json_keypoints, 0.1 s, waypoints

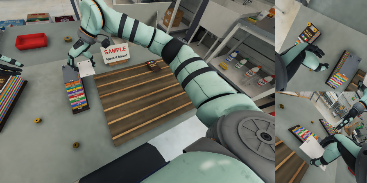R 550 10 107, -1 0 -100, -4 100 0, 53, tips 14 3 104, 19 69 105, 3 70 106. L 571 212 147, -10 -72 -69, -25 -65 72, 30, tips 13 -18 104, 20 -60 106, 5 -61 105. Base. Head -26 46. Camera 175 -34 428, 46 -30 -84, -42 -90 9
{"right": {"points": [550.7, 10.6, 227.2, 551.4, -26.5, 107.3, 548.6, 46.9, 107.1], "thumb": [14.2, 3.4, 104.2], "index": [18.5, 69.2, 104.9], "middle": [3.3, 69.8, 105.8]}, "left": {"points": [583.4, 297.9, 230.0, 564.9, 195.5, 165.3, 577.5, 228.0, 129.5], "thumb": [12.8, -18.1, 104.3], "index": [19.7, -60.4, 105.6], "middle": [5.3, -60.8, 105.3]}, "base": [0.0, 0.0, 0.000], "head": [-0.449, 0.801]}

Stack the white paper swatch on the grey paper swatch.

{"right": {"points": [587.6, 83.1, 219.2, 589.3, 53.9, 99.1, 587.2, 112.6, 99.2], "thumb": [14.9, 15.4, 103.7], "index": [18.2, 61.0, 104.0], "middle": [3.4, 66.5, 105.0]}, "left": {"points": [583.4, 297.9, 230.0, 564.8, 195.1, 165.6, 577.6, 228.2, 129.3], "thumb": [12.9, -17.2, 104.7], "index": [19.6, -60.5, 105.6], "middle": [5.2, -60.9, 105.3]}, "base": [0.1, -0.1, -0.001], "head": [-0.449, 0.806]}
